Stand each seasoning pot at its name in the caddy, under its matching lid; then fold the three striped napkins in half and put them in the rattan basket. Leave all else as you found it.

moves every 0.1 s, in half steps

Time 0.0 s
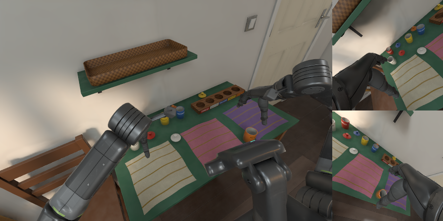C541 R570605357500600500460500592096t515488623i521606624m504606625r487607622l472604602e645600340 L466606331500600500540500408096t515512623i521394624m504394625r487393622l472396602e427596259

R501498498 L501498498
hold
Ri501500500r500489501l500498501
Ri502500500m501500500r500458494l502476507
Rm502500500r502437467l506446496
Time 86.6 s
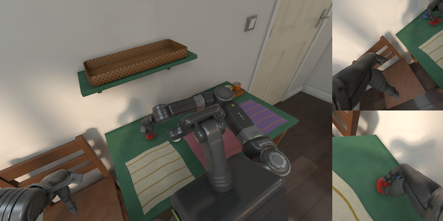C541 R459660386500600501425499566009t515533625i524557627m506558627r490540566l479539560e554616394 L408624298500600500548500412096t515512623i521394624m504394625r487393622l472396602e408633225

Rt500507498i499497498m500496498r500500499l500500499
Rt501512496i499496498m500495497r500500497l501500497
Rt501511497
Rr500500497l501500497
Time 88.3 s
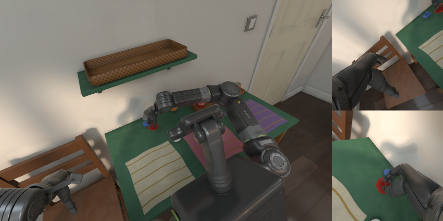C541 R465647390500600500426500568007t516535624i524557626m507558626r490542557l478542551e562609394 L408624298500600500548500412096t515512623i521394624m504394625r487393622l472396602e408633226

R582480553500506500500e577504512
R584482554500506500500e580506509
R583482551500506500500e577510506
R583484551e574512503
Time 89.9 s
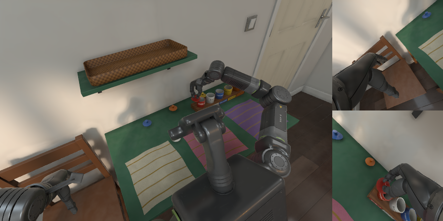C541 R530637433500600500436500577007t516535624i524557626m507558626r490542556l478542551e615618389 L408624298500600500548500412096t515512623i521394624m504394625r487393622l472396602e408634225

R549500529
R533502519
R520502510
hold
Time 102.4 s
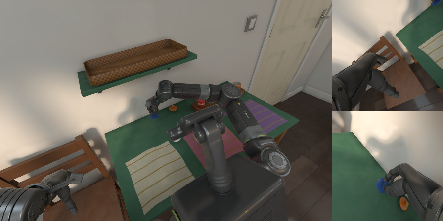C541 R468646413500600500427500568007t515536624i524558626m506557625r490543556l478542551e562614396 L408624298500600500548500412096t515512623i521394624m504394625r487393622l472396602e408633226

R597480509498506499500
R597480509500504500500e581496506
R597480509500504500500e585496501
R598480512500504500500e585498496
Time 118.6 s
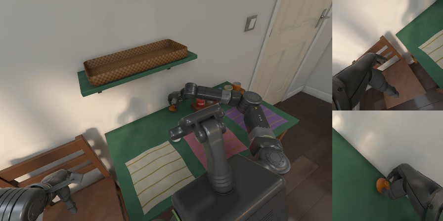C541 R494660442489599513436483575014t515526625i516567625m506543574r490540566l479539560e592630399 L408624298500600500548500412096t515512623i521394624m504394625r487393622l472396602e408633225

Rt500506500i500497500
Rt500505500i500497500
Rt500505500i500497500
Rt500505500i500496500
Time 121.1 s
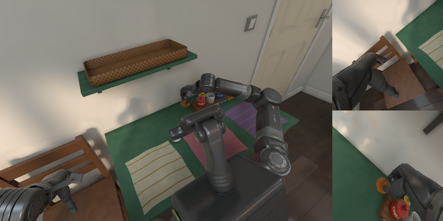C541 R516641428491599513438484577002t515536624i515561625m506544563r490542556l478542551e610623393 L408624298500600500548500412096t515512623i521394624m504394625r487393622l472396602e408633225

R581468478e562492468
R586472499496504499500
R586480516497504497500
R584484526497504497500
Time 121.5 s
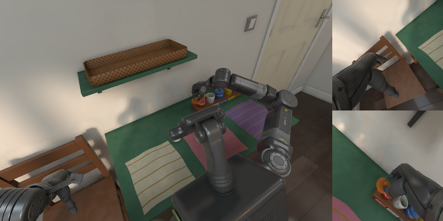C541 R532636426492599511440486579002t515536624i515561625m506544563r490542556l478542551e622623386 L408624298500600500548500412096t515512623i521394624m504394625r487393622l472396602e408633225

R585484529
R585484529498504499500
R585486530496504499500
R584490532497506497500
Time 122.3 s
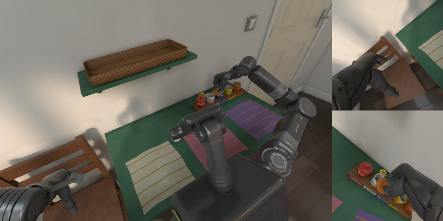C541 R566632440494600508445490583002t515536624i515561625m506544563r490542556l478542551e636626376 L408624298500600500548500412096t515512623i521394624m504394625r487393622l472396602e408633225

R578498543500504500500
R580498544500506500500
R580498544500506500500
R580498542498506499500
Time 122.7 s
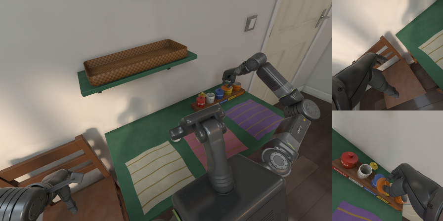C541 R579633448494600508447491584002t515536624i515561625m506544563r490542556l478542551e638628374 L408624298500600500548500412096t515512623i521394624m504394625r487393622l472396602e408633225

R580498544498506499500
R576498547500506500500
R572500553501504498500
R562504560
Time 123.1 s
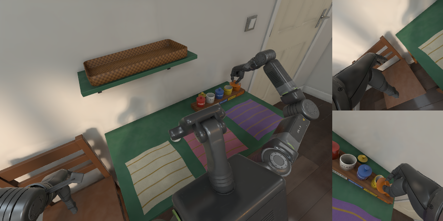C541 R595633458495600507450491586002t515536624i515561625m506544563r490542556l478542551e637628375 L408624298500600500548500412096t515512623i521394624m504394625r487393622l472396602e408633225

R552506565e466484532
R543510561t500511497i502490497m500501500r500501500e465482529
R534510552
R520512531
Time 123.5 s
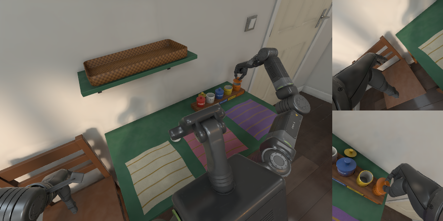C541 R606635471495600506451492587002t515536624i516561625m506545563r490542556l478542551e630624381 L408624298500600500548500412096t515512623i521394624m504394625r487393622l472396602e408633225

R511514515
R505510504
hold
hold
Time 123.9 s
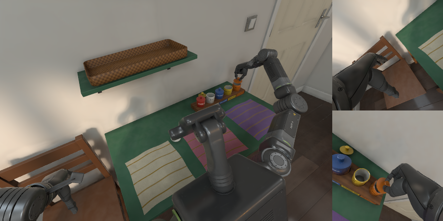C541 R608638474495600507451492587002t514536624i516561625m506545563r490543556l478542551e629625381 L408624298500600500548500412096t515512623i521394624m504394625r487393622l472396602e408633225

hold
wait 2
R497496497
hold
hold
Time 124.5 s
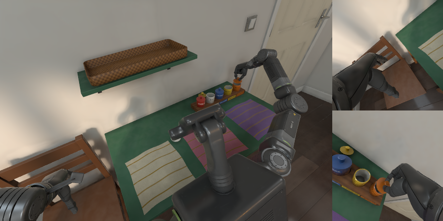C541 R607638474495600507451492587002t514536624i516561625m506545563r490543556l478542551e629625381 L408624298500600500548500412096t515512623i521394624m504394625r487393622l472396602e408633225

R499498497t502511496
hold
hold
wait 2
R501498498
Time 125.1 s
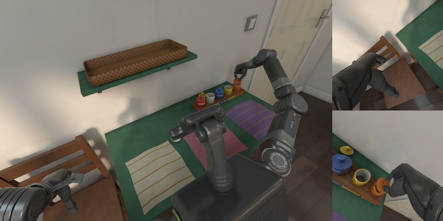C541 R607638474495600507451492587002t515536624i516561625m506545563r490543556l478542551e629625381 L408624298500600500548500412096t515512623i521394624m504394625r487393622l472396602e408633225

R501500498498500499500
R501502498
R499502497496502499500
R501504498
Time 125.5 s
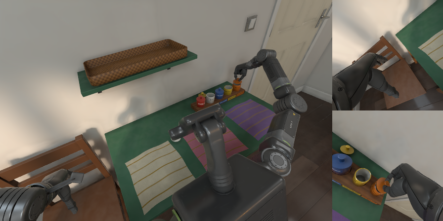C541 R607639474496600505451494587002t515536624i516561625m506545563r490543556l478542551e629625382 L408624298500600500548500412096t515512623i521394624m504394625r487393622l472396602e408633225

R501504498498500499500
R501506498
R499506497
R499508497
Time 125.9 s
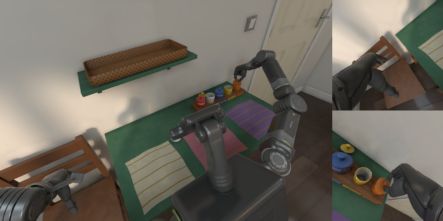C541 R607641474496600505451494587002t515536624i516561625m506545563r490543556l478542551e629625382 L408624298500600500548500412096t515512623i521394624m504394625r487393622l472396602e408633225

R501508498
R501508498t503511497
R499506497
R499506497
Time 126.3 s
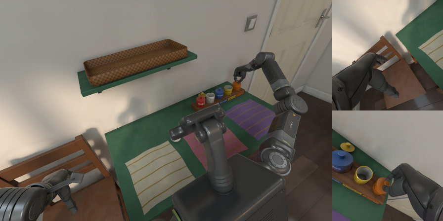C541 R607643474496600504451494587002t516536624i516561625m506545563r490543556l478542551e630627381 L408624298500600500548500412096t515512623i521394624m504394625r487393622l472396602e408633225

R501504498
R501504498
R501498498
hold
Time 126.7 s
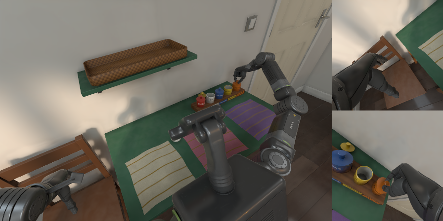C541 R607643474496600505451494587002t516536624i516561625m506545563r490543556l478542551e630627381 L408624298500600500548500412096t515512623i521394624m504394625r487393622l472396602e408633225

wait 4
Rt501510497i501491498
Rt500504499i500496499
Rt500499500i500500499
Rt500499500i500501500
Rt500498500i500502500
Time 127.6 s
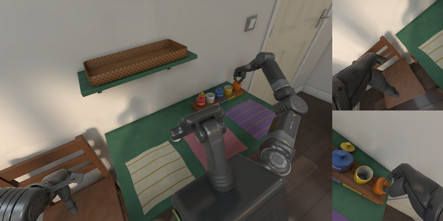C541 R607643474496600504451494587005t516535625i516563625m506545563r490543556l478542551e630627381 L408624298500600500548500412096t515512623i521394624m504394625r487393622l472396602e408633225

Rt500498500i500502500
Rt500496500i500503500
Rt500492500i500505500m500498503r500499502l500498504
Ri500503501m500499506r500498506l500499503
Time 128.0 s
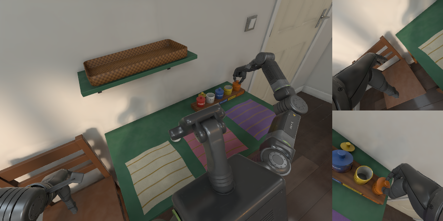C541 R607643474496600505451494587012t516529625i516568625m506544565r490542558l478541553e630627381 L408624298500600500548500412096t515512623i521394624m504394625r487393622l472396602e408633225

Rt499496500m500500506r500499505l501498505
Ri499499500m500500506l500500503
Rm500499505r500500502l500500503
Ri499500500r500500502l500500502
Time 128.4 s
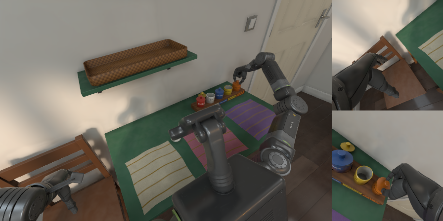C541 R607643474496600505451494587014t515526625i515568625m506543572r490541563l478540557e630627381 L408624298500600500548500412096t515512623i521394624m504394625r487393622l472396602e408633225

Rm500500502r500500502
Rr500500502l500500501
Rl500500501
R499494497m500500501r500500502
R499486497r500499501
R499476497502500501500r500499501l501499501
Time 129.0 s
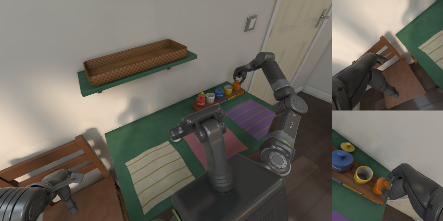C541 R607643474496600504451494587015t515526625i515569626m506543574r490541565l478540559e630627381 L408624298500600500548500412096t515512623i521394624m504394625r487393622l472396602e408633225

R497464497504498500500
R489458496504496500500
R472460496506494502500
R455468495506494502500
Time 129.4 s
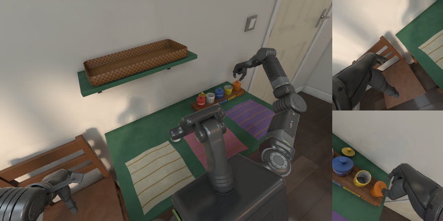C541 R605636473496600507449491586015t515526625i515569626m506543574r490540566l479539560e628624382 L408624298500600500548500412096t515512623i521394624m504394625r487393622l472396602e408633225

R441482492506492502500
R435490492504492501500
R435496492503494503500
R435496492503494503500
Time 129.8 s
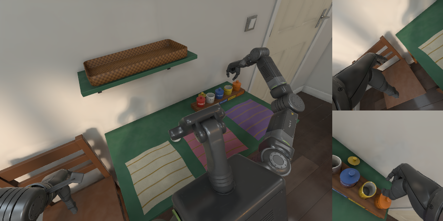C541 R592633473494599510445488583015t515526625i515569626m506543574r490540566l479539560e627625383 L408624298500600500548500412096t515512623i521394624m504394625r487393622l472396602e408633225

R435496492505492504500
R434496494505492504500e492498505
R436496493503492503500
R436498493503494503500
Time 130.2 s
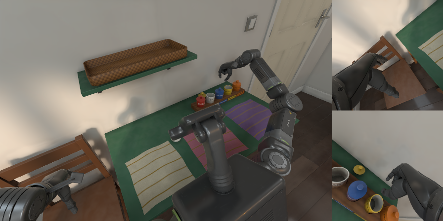C541 R579633472491599512441485579015t515526625i515569626m506543574r490540566l479539560e625625384 L408624298500600500548500412096t515512623i521394624m504394625r487393622l472396602e408633225

R435500492503494503500
R434504494504494501500
R434508494502494501500
R434512494500494500500
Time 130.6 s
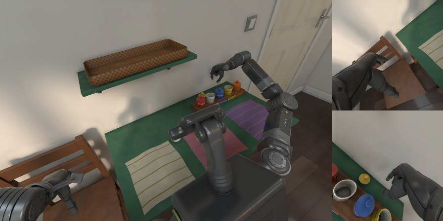C541 R567634471490599514439483577015t515526625i515569626m506543574r490540566l479539560e622626387 L408624298500600500548500412096t515512623i521394624m504394625r487393622l472396602e408633225

R436512493500494500500
R436516493
R441526492499496502500
R450536496e486508508
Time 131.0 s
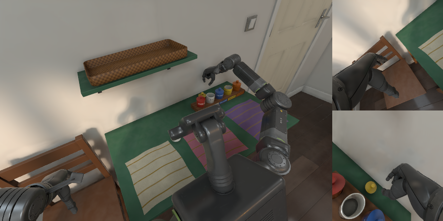C541 R554637470489599513436483575015t515526625i515569626m506543574r490540566l479539560e617627390 L408624298500600500548500412096t515512623i521394624m504394625r487393622l472396602e408633225

R470548499500498500500e497512503
R485554501e502518501
R497552501e508522497
R499540502e505516498
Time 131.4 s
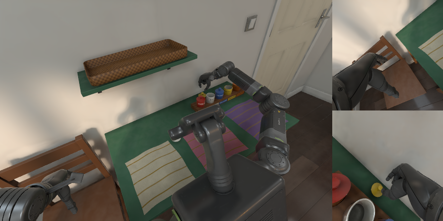C541 R548649470489599513435483574015t515526625i515569626m506543574r490540566l479539560e618630390 L408624298500600500548500412096t515512623i521394624m504394625r487393622l472396602e408633225

R500528500
R500520500
hold
hold
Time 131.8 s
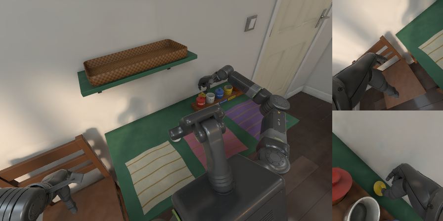C541 R548654470489599513435483574015t515526625i515569626m506543574r490540566l479539560e618631389 L408624298500600500548500412096t515512623i521394624m504394625r487393622l472396602e408633225

hold
hold
R501498498
hold
R503498499
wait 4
R501500498
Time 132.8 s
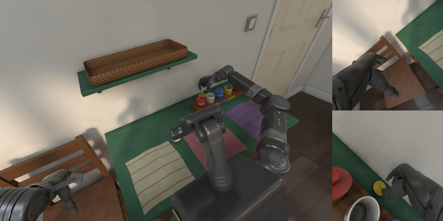C541 R548654470489599513435483574015t515526625i515569626m506543574r490540566l479539560e619631389 L408624298500600500548500412096t515512623i521394624m504394625r487393622l472396602e408633225

R500502500
R502506501502498501500
R501508503
R504510501
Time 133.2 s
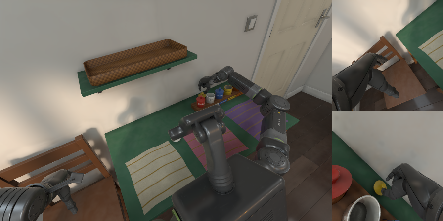C541 R548655471489598513434483573015t515526625i515569626m506543574r490540566l479539560e619632389 L408624298500600500548500412096t515512623i521394624m504394625r487393622l472396602e408633225

R502508501
R503510499
R501510498
R501510498
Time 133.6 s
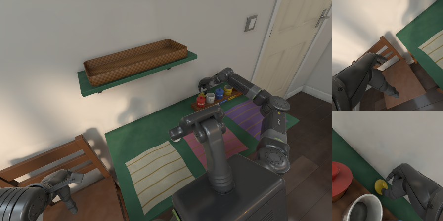C541 R549657471489598513434482573015t515526625i515569626m506543574r490540566l479539560e619633389 L408624298500600500548500412096t515512623i521394624m504394625r487393622l472396602e408633225

R501510498
R501508498
R501506498
R501504498
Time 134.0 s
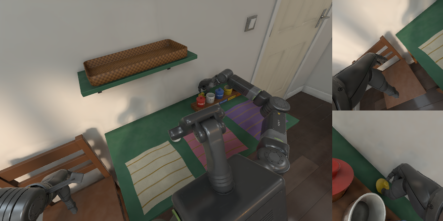C541 R548660471489598513434482573015t515526625i515569626m506543574r490540566l479539560e619634389 L408624298500600500548500412096t515512623i521394624m504394625r487393622l472396602e408633225

hold
hold
hold
Rt500505500i500494500
Rt500506500i500493500
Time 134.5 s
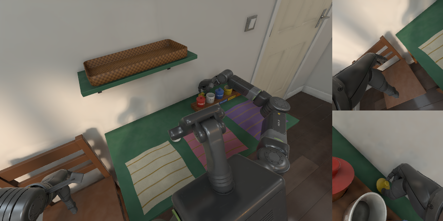C541 R549660471489598513434482573015t515526625i515568626m506543574r490540566l479539560e620634389 L408624298500600500548500412096t515512623i521394624m504394625r487393622l472396602e408633225

Rt500506500i501493500
Rt500505500i501492500
Rt500505499i500498499
Rt500506500
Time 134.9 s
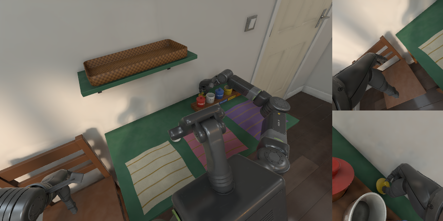C541 R548660471489598513434482573004t515533625i515561626m506543574r490540566l479539560e619634389 L408624298500600500548500412096t515512623i521394624m504394625r487393622l472396602e408633225

Rt500504499i501493498
Rt501507497i502487497m500500498r500501498l500500498
Rt501511496i503483496m500500497r500500497
Rt501512496i502486496m500500497r500500497l501500497
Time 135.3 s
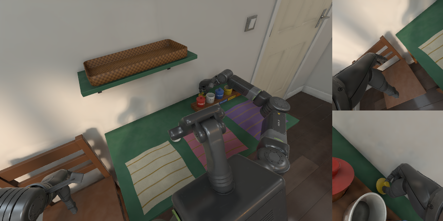C541 R548660471489598513434482573003t515533624i516558626m507543572r490540564l479539558e619634389 L408624298500600500548500412096t515512623i521394624m504394625r487393622l472396602e408633225

Rt501513496m500500497r500500497
Rt501512496m500500497r500500497l501501497
Rm500500497r500500497
hold
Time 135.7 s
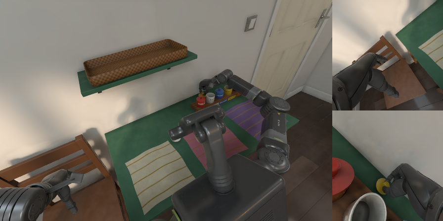C541 R548660471489598513434482573003t515533624i516558626m507544568r491540560l479540554e619634389 L408624298500600500548500412096t515512623i521394624m504394625r487393622l472396602e408633225

Rm500500497r500500497l500500498
hold
R503492499m500500497r499501498l500500498
R503484499
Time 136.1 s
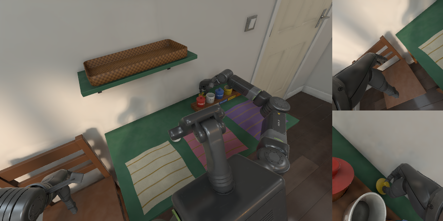C541 R549660471489598513434483573003t515533624i516558626m507544565r490541558l479540552e619634389 L408624298500600500548500412096t515512623i521394624m504394625r487393622l472396602e408633225

R501468498m500501498r500501499l500501499
R500454496
R502440494499500502500m500501498r500501499l500501499
R502432494498500499500
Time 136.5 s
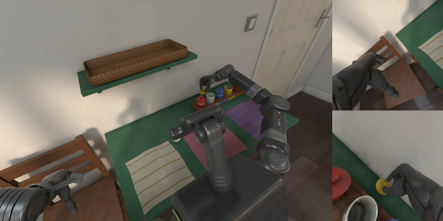C541 R549651470488598513434483574004t515533624i516558626m507545563r490542557l479541551e618632389 L408624298500600500548500412096t515512623i521394624m504394625r487393622l472396602e408633225

R502428494e482468508
R503428493r499501499l500501500e482466508
R516432493498502499500e489470502
R526440493496502499500
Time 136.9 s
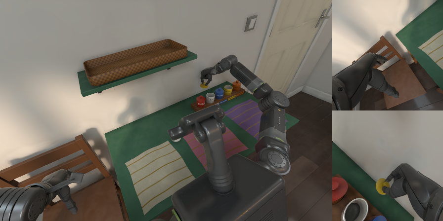C541 R551637469489599512435484574004t515533624i516558626m507545563r490542556l478542551e616626390 L408624298500600500548500412096t515512623i521394624m504394625r487393622l472396602e408633225

R543458493496502499500
R557480492497504497500
R567492494497504497500
R569496492497504497500
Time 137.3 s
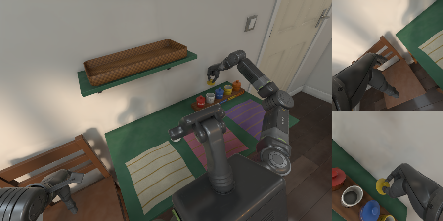C541 R562633468491599510436487576004t515533624i516558626m507545563r489542556l478542551e619624388 L408624298500600500548500412096t515512623i521394624m504394625r487393622l472396602e408633225

R569498492496502499500
R569498492495502496500
R567498494495504496500
R567498494495504496500
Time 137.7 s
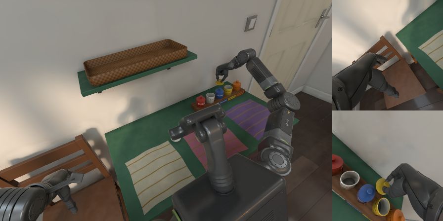C541 R575633467494600507438491578004t515533624i516558626m507545563r489542556l478542551e624625385 L408624298500600500548500412096t515512623i521394624m504394625r487393622l472396602e408633225

R567500494497504497500
R567500494497504497500
R556506494
R541514494496502499500
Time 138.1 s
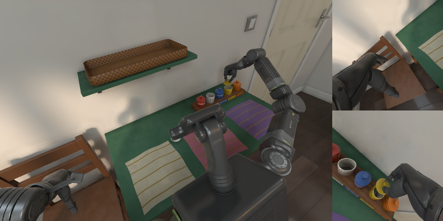C541 R588635466495600505439493579004t515533624i516558626m507545563r489542556l478542551e628626382 L408624298500600500548500412096t515512623i521394624m504394625r487393622l472396602e408633225

R523518496
R511518498
R503510497t502513497i502488496r500501500
hold
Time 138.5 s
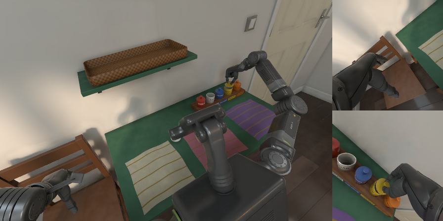C541 R590638466496600504439494579004t515533625i516558626m507545563r490543556l478542551e630627381 L408624298500600500548500412096t515512623i521394624m504394625r487393622l472396602e408633225

R499498497
hold
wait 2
R499500497
R496504499
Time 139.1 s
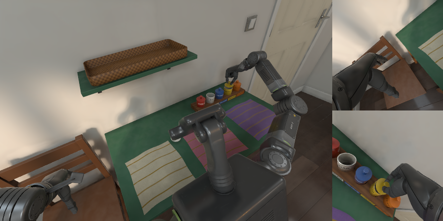C541 R590638466496600504439494579004t515533625i516558626m507545563r490543556l478542551e630627381 L408624298500600500548500412096t515512623i521394624m504394625r487393622l472396602e408633225

R498506499
R499506497
R501506498
R501506498502500501500
